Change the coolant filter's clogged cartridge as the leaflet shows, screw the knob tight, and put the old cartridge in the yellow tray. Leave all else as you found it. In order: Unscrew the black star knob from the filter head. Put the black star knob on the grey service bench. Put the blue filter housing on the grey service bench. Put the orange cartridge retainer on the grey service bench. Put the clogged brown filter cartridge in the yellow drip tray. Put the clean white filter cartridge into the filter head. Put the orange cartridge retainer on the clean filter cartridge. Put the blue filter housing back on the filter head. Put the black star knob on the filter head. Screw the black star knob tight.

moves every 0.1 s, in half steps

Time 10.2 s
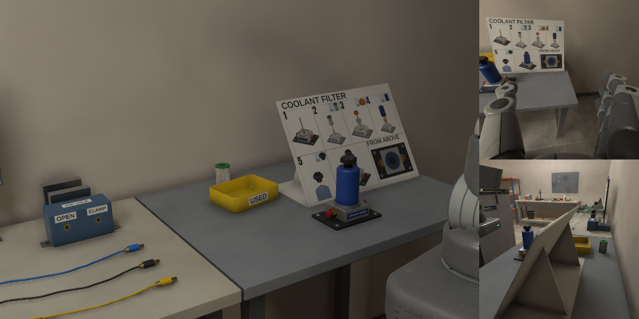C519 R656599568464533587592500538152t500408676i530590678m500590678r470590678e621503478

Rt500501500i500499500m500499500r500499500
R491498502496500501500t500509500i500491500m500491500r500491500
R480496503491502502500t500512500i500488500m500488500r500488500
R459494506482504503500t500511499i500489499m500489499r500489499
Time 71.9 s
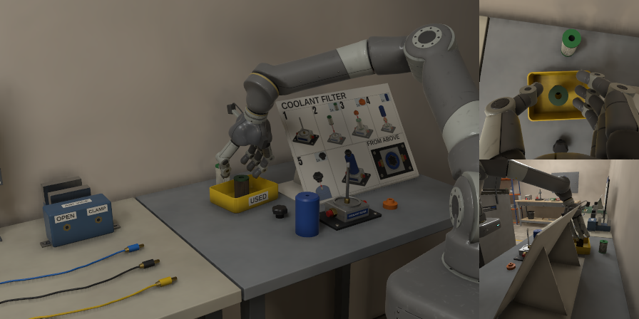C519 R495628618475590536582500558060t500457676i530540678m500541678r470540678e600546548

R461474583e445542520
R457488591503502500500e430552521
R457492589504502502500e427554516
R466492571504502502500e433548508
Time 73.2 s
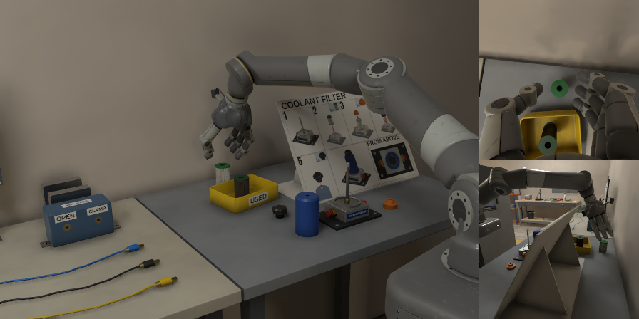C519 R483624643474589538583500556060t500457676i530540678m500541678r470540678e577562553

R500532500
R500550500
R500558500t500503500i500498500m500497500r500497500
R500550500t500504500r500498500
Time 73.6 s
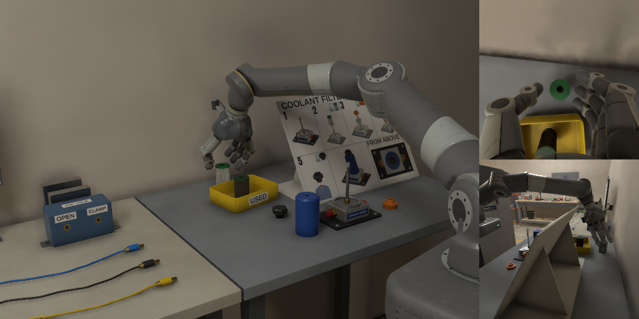C519 R483634643474589538583500556060t500457676i530540678m500541678r470540678e578566555

R500536500t500503500i500496500m500496500r500497500
R501518502t500505500i500494500m500494500r500495500
R500506500t500509500i500491500m500490500r500491500
Rt500502500i500499500m500498500r500499500
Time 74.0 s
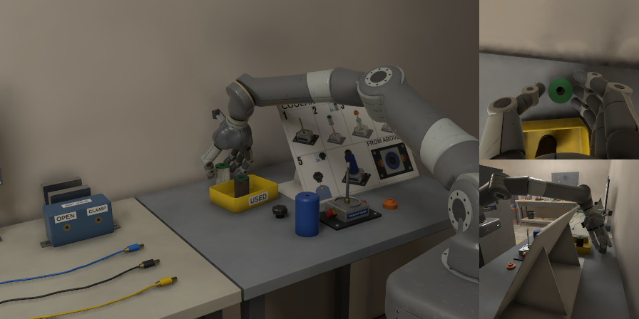C519 R483640643474589538583500556048t500463676i530534678m500534679r470535678e578568555

Rt500507498i500497499m500496499r500497499
Rt500512497i500493498m500494498r500494499
Rt500516496i500490498m500491498r500491498
Rt500498501i500496500m500500501r500496500
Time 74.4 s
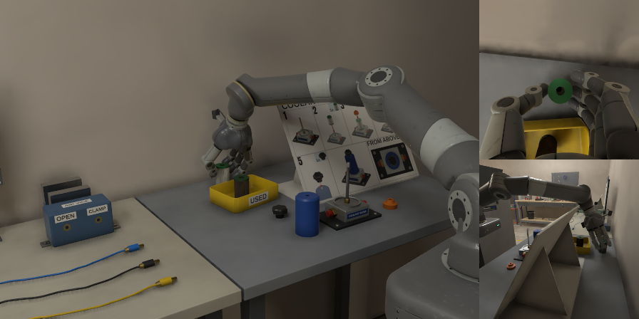C519 R483640643474589538583500556038t500470674i530527677m500532678r470529677e578568555

Rt500498501i500502501m500499500r500502501
R500498500t500503500i500501501m500494499r500501501
R500484500t500511497i500497499m500492498r500497499
R502462499t500514496i500495499m500492498r500494499
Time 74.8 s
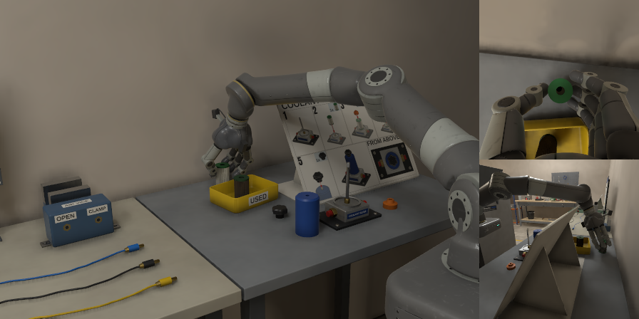C519 R483638643474589538583500556038t500470675i530527677m500532678r470528678e578567555

R504434492m500491498r500495499e507470490
R508414481500502500500t500511497i500496499m500488497r500495499e516456485
R520418454500506500500i500497499m500485496e537436482
R531434428500508500500
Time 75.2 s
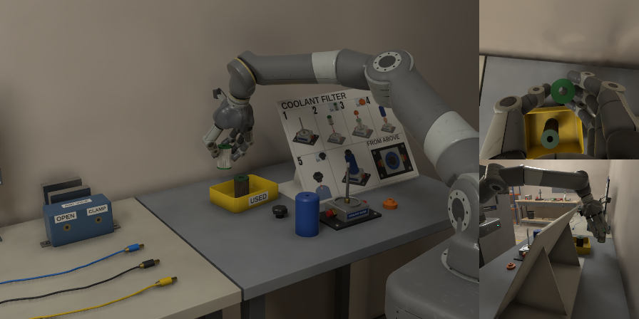C519 R485622638475588539584500554037t500474674i530522676m500534679r470522676e583557552

R539452412499508498500t500508498i500499500r500499500
R544466406499508498500m500485497
R552474407499508498500t500507499m500486497r500501501e567430459
R561474408499508498500t500506499i500501501m500488498e567436456
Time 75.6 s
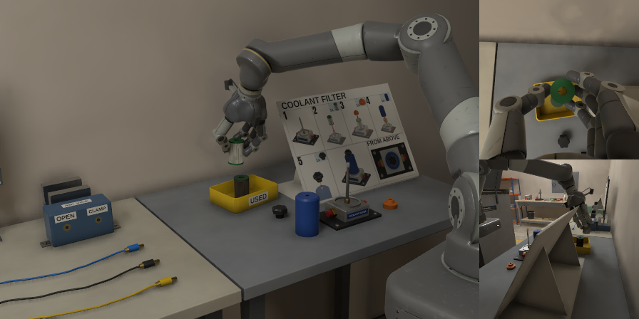C519 R495613618478588542587499549037t500474675i530521676m500534679r470522676e597539543

R567474416496510498500m500489498e564438448
R572474420496510498500t500504499i500502501m500490498r500502500e562440442
R577474426499508498500t500503499i500502500m500491498e564444436
R582474432499508498500t500501499i500503500m500492498r500503500e563448431
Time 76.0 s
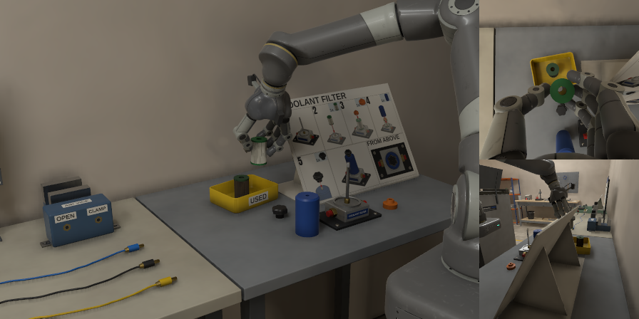C519 R511607600481588543590499543038t500473675i530522677m500534679r470523677e612525530

R581478438496508498500t500501500
R577480449496506498500t500503500m500490498
R576482457499506498500t500507498i500499500m500490498r500499500
R576482462499506498500t500511496i500496499m500489497r500497499
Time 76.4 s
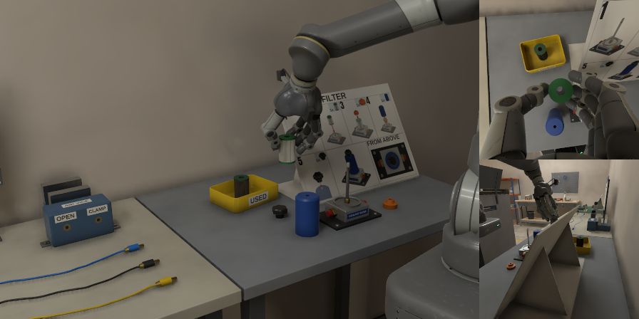C519 R529603588484588544592498538038t500471676i530525677m500532679r470525677e625515513

R578484467497506500500t500511497e572502462
R591484478497506500500i500498500r500498500e603534489
R604484488499506498500t500508498e610542486
R605484492499506498500t500506499m500489498e594534468
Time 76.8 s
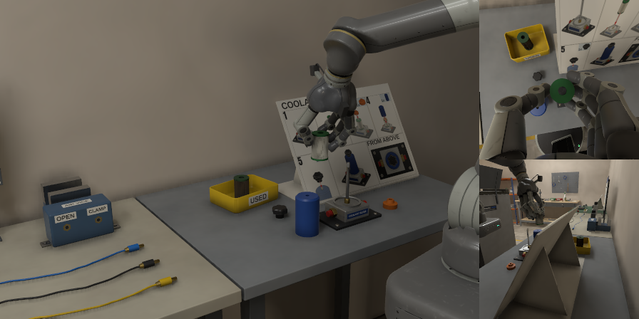C519 R549599582486588545594498534037t500473675i530522677m500534679r470523677e645520506

R592488498t500505499i500501500m500490498r500501500e581534471
R564502501500502500500t500503499i500502500m500491498e561538494
R535516503500502500500t500502499r500502500e534526504
R514514502499502498500i500502501m500492499r500502501
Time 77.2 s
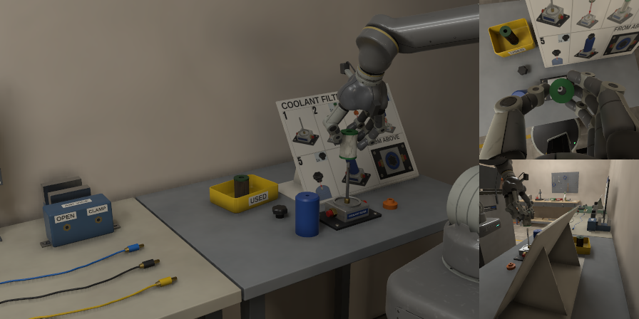C519 R563599581486588545595499532038t500472675i530523677m500533679r470523677e659527503

Rm500491498
Rt500506498i500499500m500490498r500500501
Rt500507498r500499500
hold
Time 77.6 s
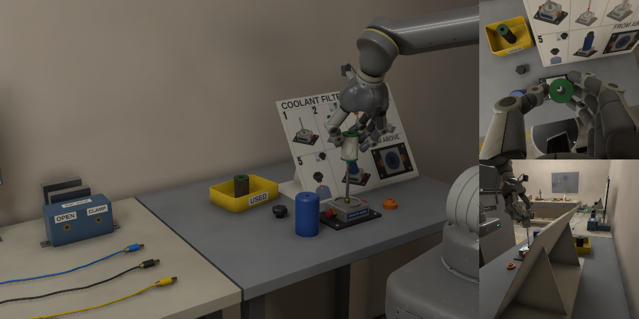C519 R564600581487589545595498532037t500471675i530523677m500532679r470524678e659527503

hold
R498510501
R497522502
R497536500t500506499
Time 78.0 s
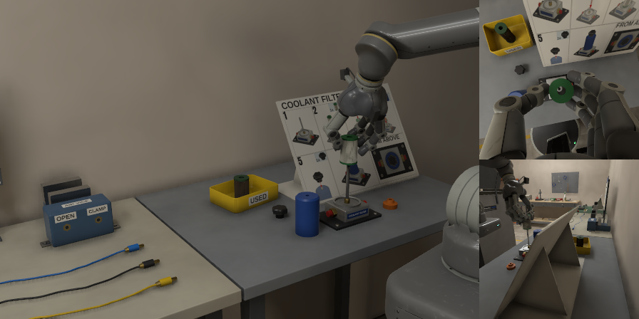C519 R564603582487589545595498532037t500472675i530523677m500532679r470524678e658527504

R499546498
R500560500m500491498
R500570500t500505499i500501500m500492498
R500572500t500504499e499514526
